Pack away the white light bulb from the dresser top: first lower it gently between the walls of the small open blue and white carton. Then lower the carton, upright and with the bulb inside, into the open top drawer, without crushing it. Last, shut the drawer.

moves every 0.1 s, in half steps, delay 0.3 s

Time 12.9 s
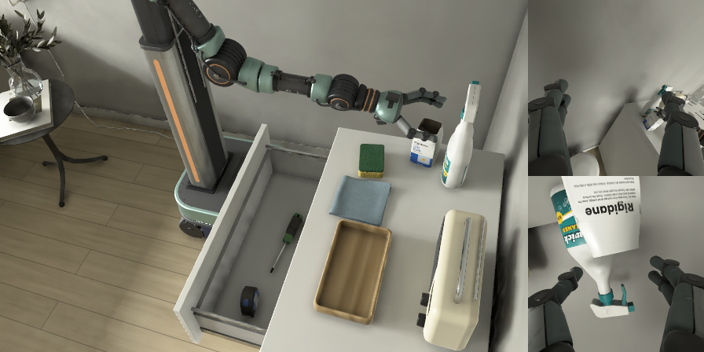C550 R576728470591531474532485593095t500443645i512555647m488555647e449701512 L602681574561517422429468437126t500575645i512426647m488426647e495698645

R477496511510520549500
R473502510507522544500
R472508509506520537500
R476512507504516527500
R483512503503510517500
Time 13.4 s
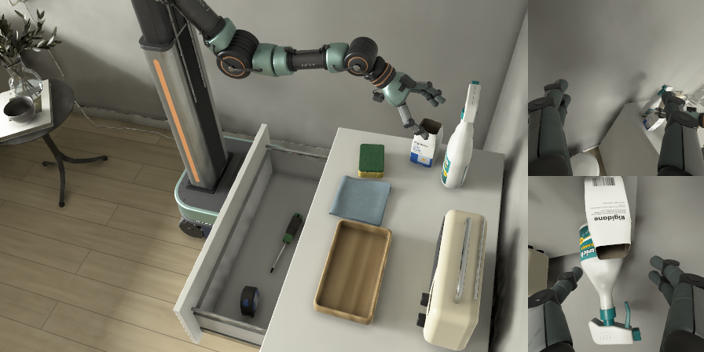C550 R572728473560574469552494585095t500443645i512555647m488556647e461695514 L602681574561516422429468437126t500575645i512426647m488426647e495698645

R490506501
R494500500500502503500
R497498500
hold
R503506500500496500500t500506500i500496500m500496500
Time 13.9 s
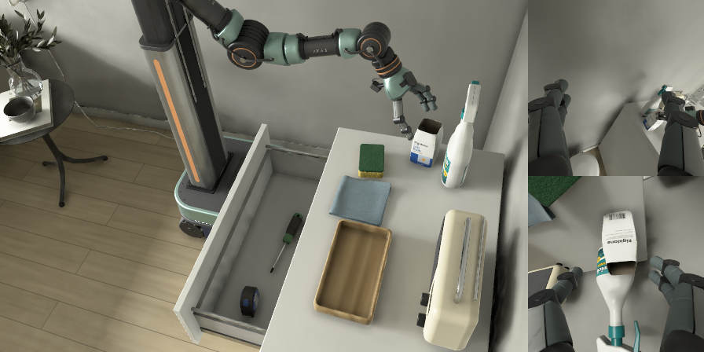C550 R568731473546582466559500581095t500443645i512555647m488556647e464692516 L602681574561517422429468437126t500575645i512426647m488426647e495698645

R508520500501492499500
R513532499501490499500t500505500i500496500m500496500
R514544497500492500500i500495500m500495500
R514548494t500501500m500495500
R511546491t500501500i500495500m500495500
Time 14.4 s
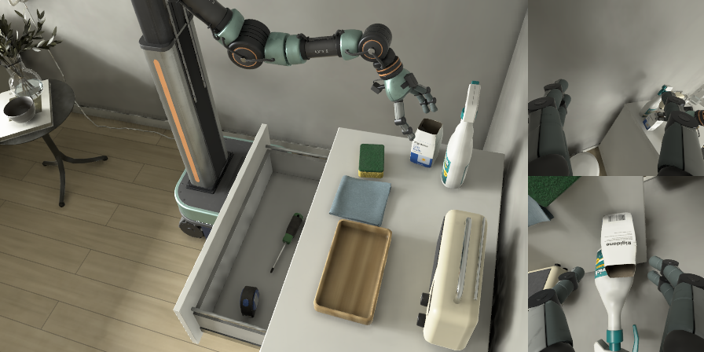C550 R570735473548582469556499583087t500448645i512552647m488552647e465692514 L602681574561517422429468437126t500575645i512426647m488426647e495698645

R508538491t500503500i500495500m500495500
R503530494t500503500i500495500m500495500
R500516497t500504500i500495500m500495500
Rt500503500i500495500m500495500
Rt500503500i500495500m500495500
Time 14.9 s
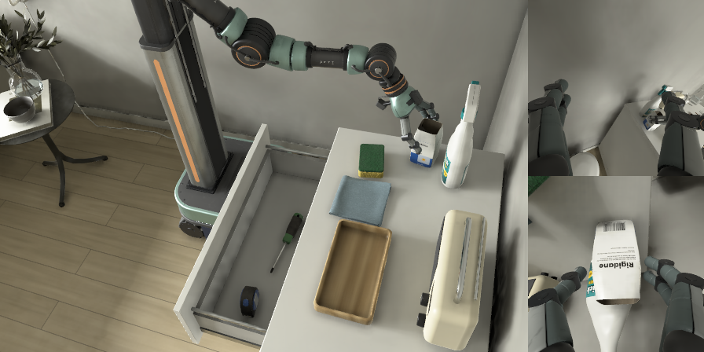C550 R573746472548582469554500584079t500450645i512546647m488546647e469688511 L602681574561517422429468437126t500575645i512426647m488426647e495698645

Rt500503500i500495500m500495500
Rt500504500i500495500m500495500
Rt500505500i500495500m500495500
Rt500505500i500495500m500495500
Rt500505500i500495500m500495500
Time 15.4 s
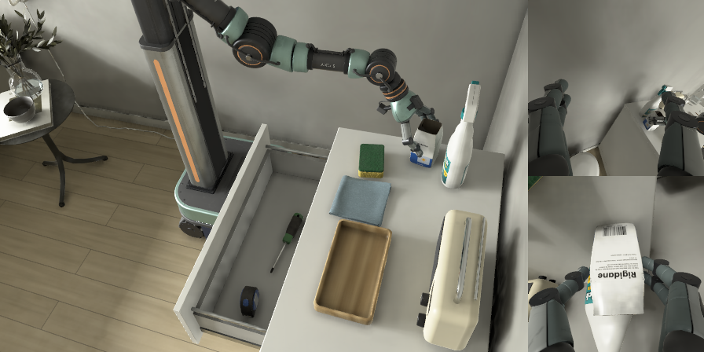C550 R573748472548582469554500584066t500455645i512539647m488539647e469688511 L602681574561516422429468437126t500575645i512426647m488426647e495698645

Rt500501500i500495500m500495500
Rt500502500i500498500m500498500
Rt500504500
Rt500506499m500498499
Ri500498499
hold
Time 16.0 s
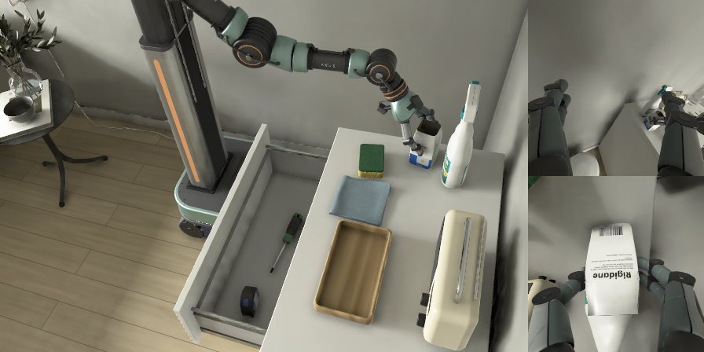C550 R573747472548582469554500584059t500458646i512534647m488535647e469688511 L602681574561516422429468437126t500575645i512426647m488426647e495698645

Rt500503500i500496499
R499486499
R499466499
R489450500500498500500
R470450504500496500500
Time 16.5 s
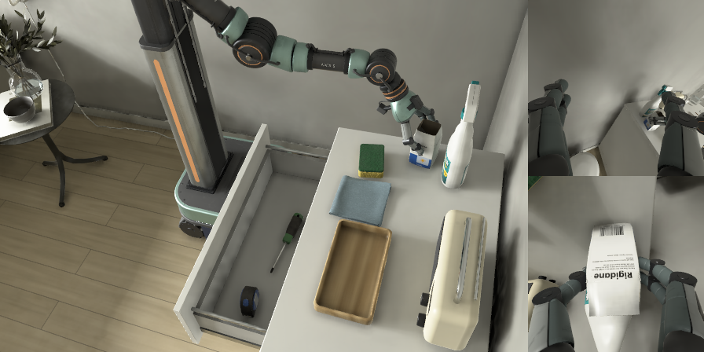C550 R574746471548582469554500584059t500459645i512535646m488535646e469688511 L602681574561517422429468437126t500575645i512426647m488426647e495698645

R446458509499494499500
R421464512499492499500
R402472513500490500500
R397480513500490500500
R393488514500492500500
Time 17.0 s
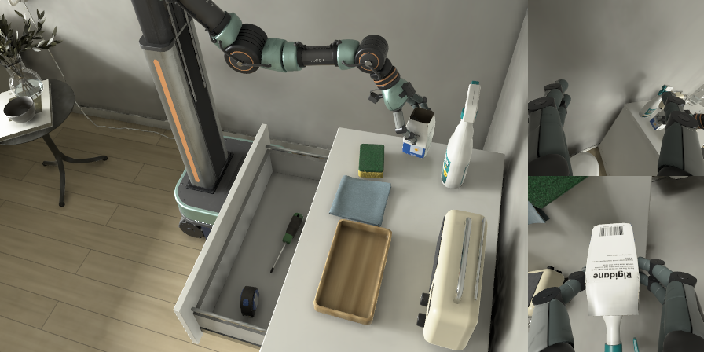C550 R563735473550582471550500586059t500459645i512535646m488535646e458697514 L602681574561516422429468437126t500575645i512426647m488426647e495698645

R391494516500494500500
R394500516500496500500
R391506516
R394512516
R393518514
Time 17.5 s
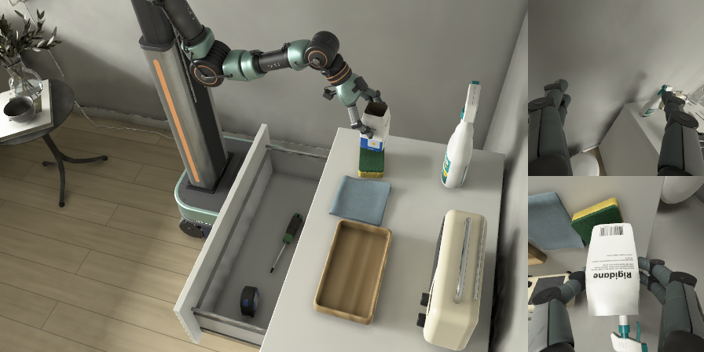C550 R535733477552581475544500590059t500459645i512535646m488535646e432707519 L602681574561516422429468437126t500575645i512426647m488426647e495698645

R397526513
R400536510500502503500
R405552507500504503500
R424568500500508500500
R441584492500512500500
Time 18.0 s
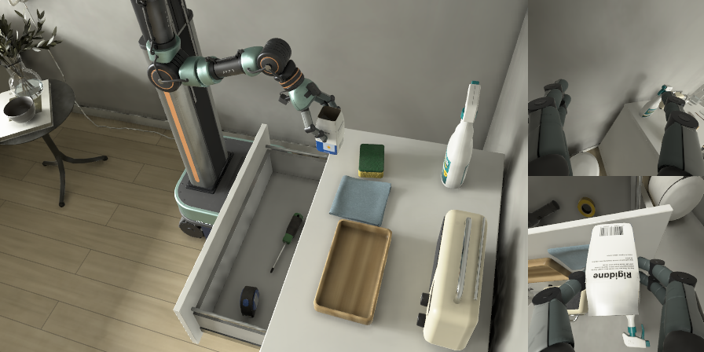C550 R506739481551582474545500590059t500459645i512535646m488535646e402708520 L602681574561516422429468437126t500575645i512426647m488426647e495698645

R465596482500512500500
R483598477500512500500
R493600479500512500500
R500592483499508499500
R501588490499506499500
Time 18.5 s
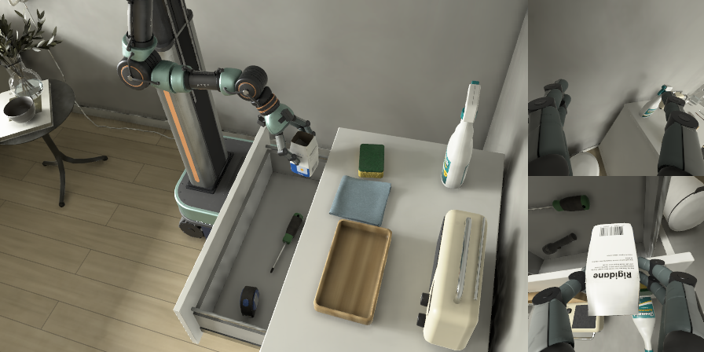C550 R493762478548582470553500585059t500459645i512535646m488535646e389705520 L602681574561517422429468437126t500575645i512426647m488426647e496698644

R500578497
R499576499
R497572500
R499560501
R499542501
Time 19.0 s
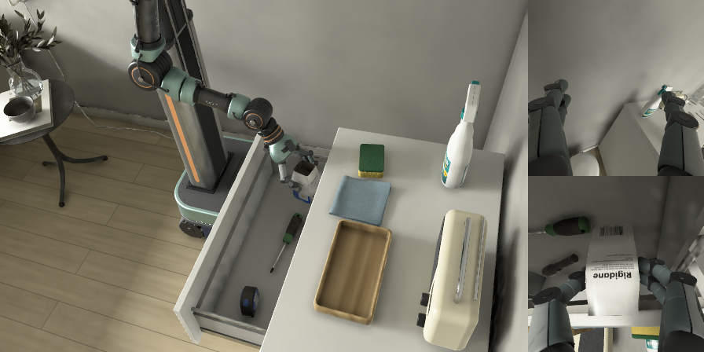C550 R493788475547582467557500582059t500459645i512535646m488535646e397707520 L602681574561517422429468437126t500575645i512426647m488426647e495698645

R496526501
R499514501
hold
R497500500
hold
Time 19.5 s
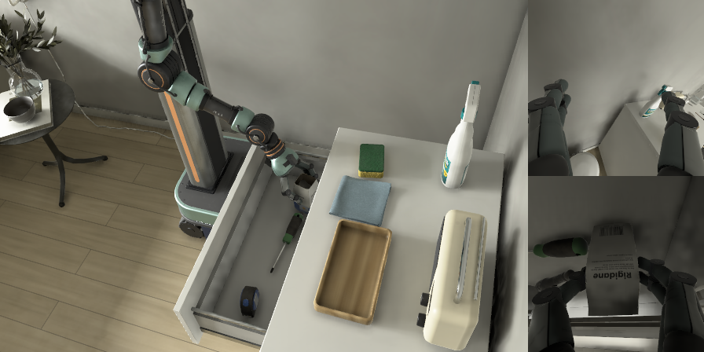C550 R493797476548582467557500582059t500459645i512535646m488535646e402708520 L602681574561517422429468437126t500575645i512426647m488426647e495698645

hold
R500496500t500502500i500499500m500498500
Rt500501500i500499500m500499500
R500494500t500499500i500501500m500501500
R497490500t500497500i500503500m500503500
R497478500t500496500i500504500m500504500
R499460499t500494500i500509500m500509500
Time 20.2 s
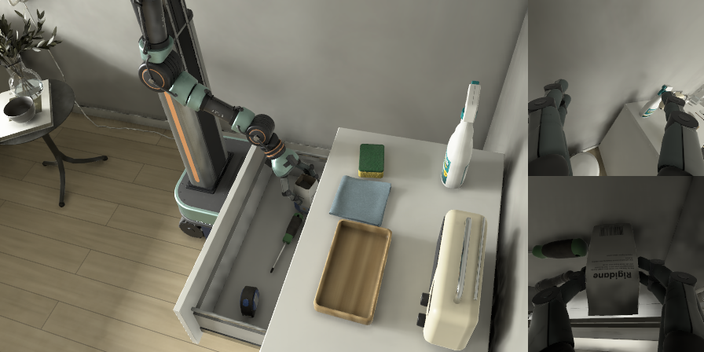C550 R493797476547582467557500582060t500458645i512535646m488535646e402708520 L602681574561517422429468437126t500575645i512426647m488426647e495698645

R500440500t500495500i500510500m500510500
R499426501t500497500
R499424501
R497436500
R500464500
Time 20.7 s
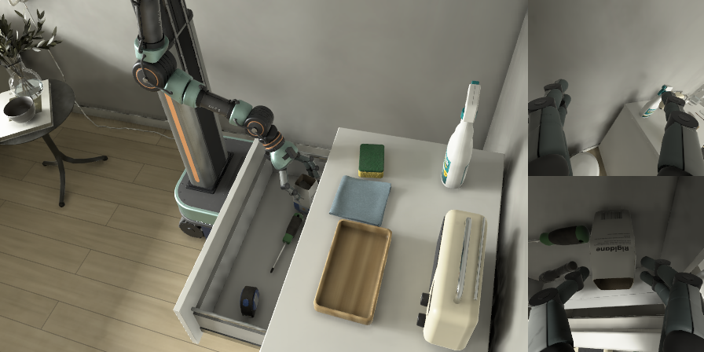C550 R493783476547582467557500582077t500452646i512546647m488546646e396707520 L602681574561516422429468437126t500575645i512426647m488426647e495698645

R499488501
hold
hold
R499498499
hold
R489492500499498501500
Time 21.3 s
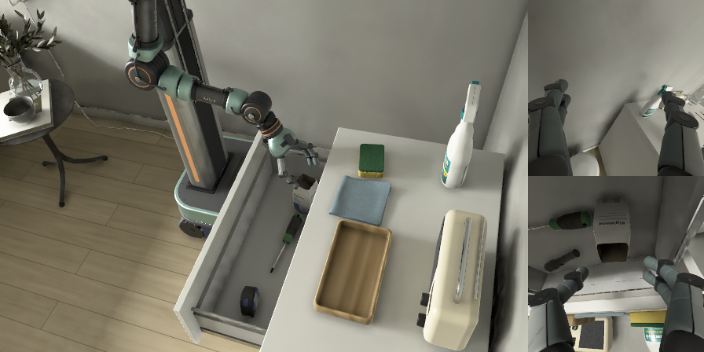C550 R493776476547582467557500582078t500452646i512547646m488547646e393706520 L602681574561517422429468437126t500575645i512426647m488426647e495698645

R470484504497496506500
R448472507494494511500
R426462511492492514500
R412454514490490518500
R408454516490490521500
R407456514490490521500
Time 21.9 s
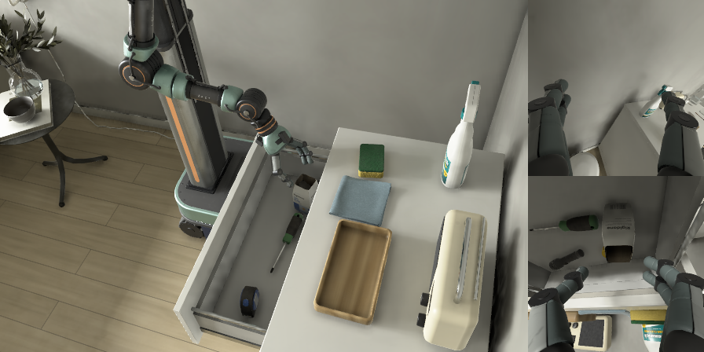C550 R483771477543584466553507584078t500452646i512547646m488547646e384703521 L602681574561516422429468437126t500575645i512426647m488426647e495698645

R405460513490488524500
R405468513492486525500
R410478512490484527500
R412498506489484528500
R419522499489484528500
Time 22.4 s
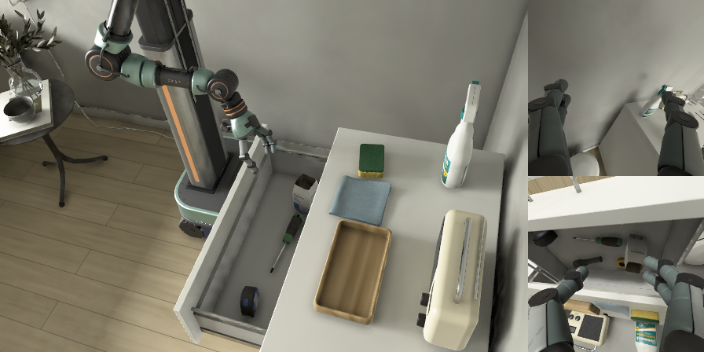C550 R458760481529588462540525588078t500452646i512547646m488547646e365691520 L602681574561516422429468437126t500575645i512426647m488426647e496698644

R431548487489490525500
R448572476486498520500
R465586470486506511500
R480590469487510504500
R496576470489510500500
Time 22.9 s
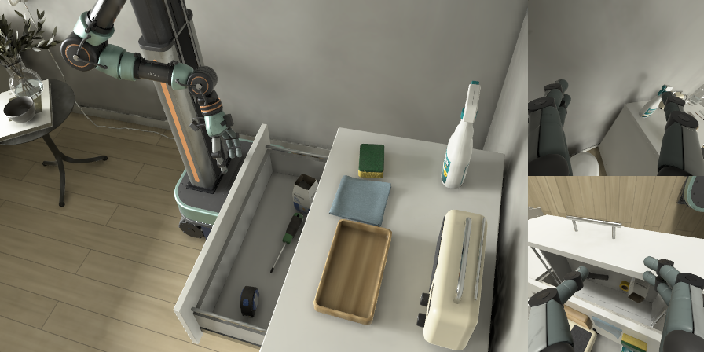C550 R439766479513589456523540589078t500452646i512547646m488547646e359686522 L602681574561516422429468437126t500575645i512426647m488426647e496698644

R508556475493508499500
R517536480497506497500
R521520484
R528510486499500496500
R542504483500498494500
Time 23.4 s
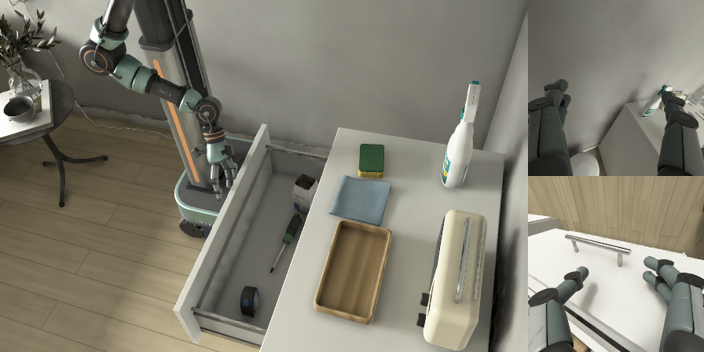C550 R438787471507584447529549582078t500452646i512547646m488547646e370695523 L602681574561517422429468437126t500575645i512426647m488426647e496698644

R564500476499496490500
R582498469499496487500m500501501
R592496467500494486500m500501501
R593496466500494483500
R592496467500496483500
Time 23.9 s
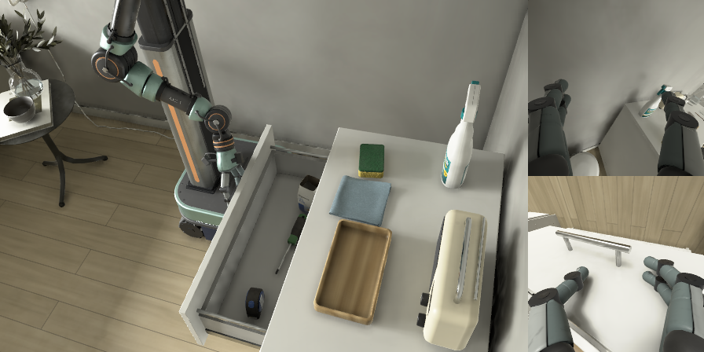C550 R447789467511584447529548583077t500452646i512547646m488546646e378699520 L601681574561516422429468437126t500575645i512426647m488426647e495698644

R590494469500496483500m500502500
R590492469500494483500m500502500
R590492469499496484500m500503500
R592492470500498489500
R592494470
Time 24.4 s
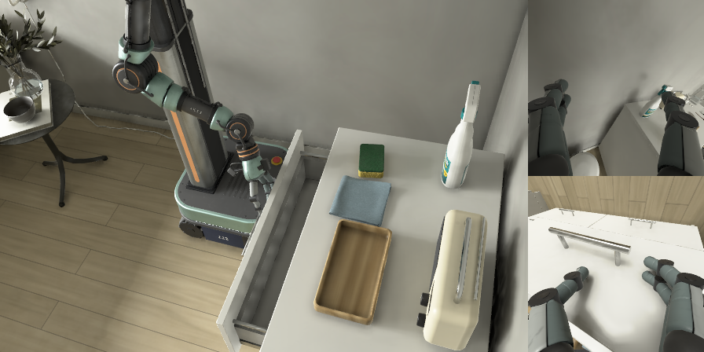C550 R472789458526582449529544585077t500452646i512547646m488546647e391705513 L602681574561516422429468437126t500575645i512426647m488426647e496698644

R583492473500500494500
R569492479
R549494484
R533494490
R517496494
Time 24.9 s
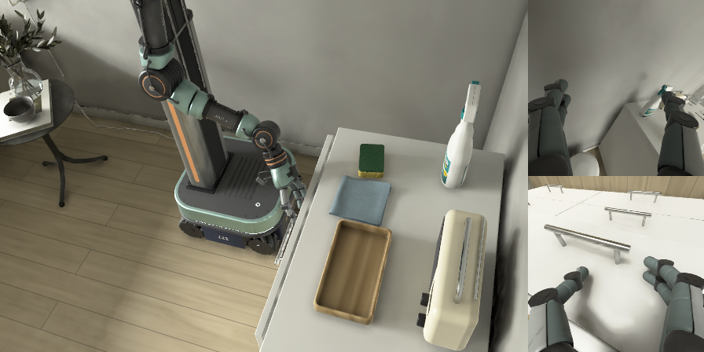C550 R493789450530581449530543585078t500452646i512547646m488547647e409708509 L602681574561517422429468437126t500575645i512426647m488426647e495698644

Rm500499500
hold
hold
Rm500498500
R489492503
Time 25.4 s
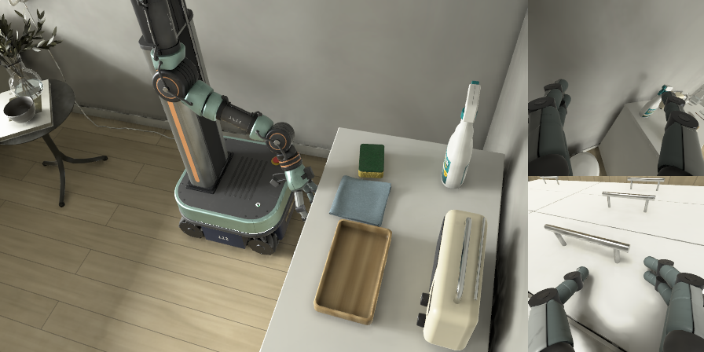C550 R497789449530580449530543585078t500452646i512547646m488548647e414708508 L602681574561517422429468437126t500575645i512426647m488426647e495698645

R467484510
R446474517
R431466524
R432466526
R445472521
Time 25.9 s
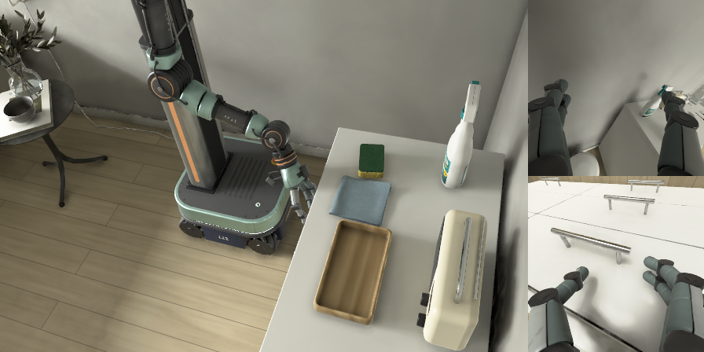C550 R492786451530580449530543585078t500452646i512547646m488547647e406707509 L602681574561517422429468437126t500575645i512426647m488426647e495698645

R468482513
R486492506
hold
hold
hold
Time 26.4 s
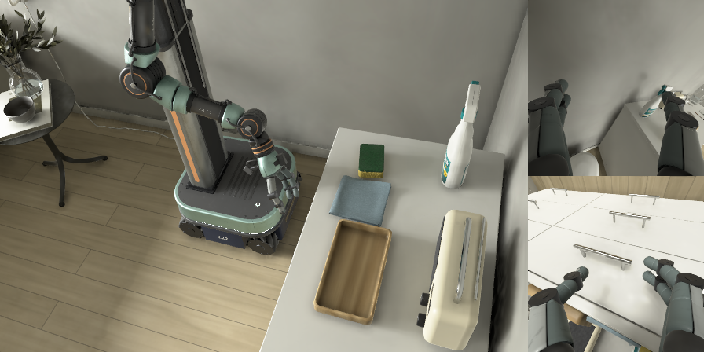C550 R480780455531580449530543585077t500452646i512547646m488547647e392705511 L602681574561517422429468437126t500575645i512426647m488426647e495698645

hold
hold
R499498501
hold
hold
hold
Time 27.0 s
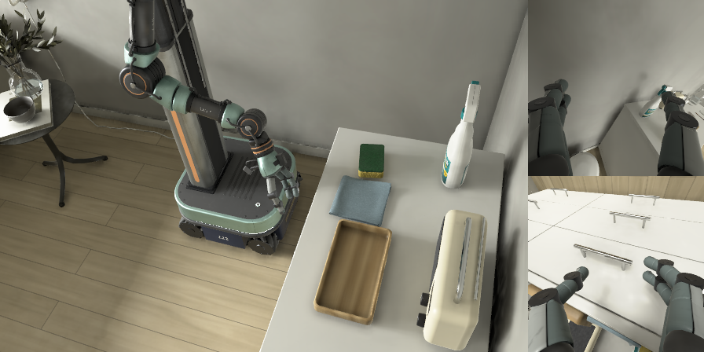C550 R480780455530580449530543585077t500452646i512547646m488547647e392705511 L602681574561516422429468437126t500575645i512426647m488426647e495698645

hold
hold
hold
hold
hold
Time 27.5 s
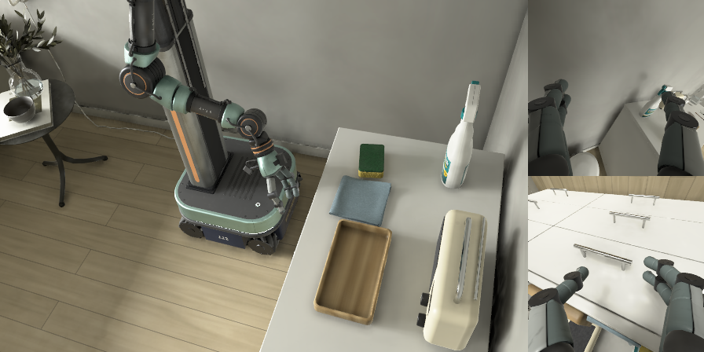C550 R480780455530580449530543585077t500452646i512547646m488547647e392705511 L602681574561517422429468437126t500575645i512426647m488426647e495698645

done
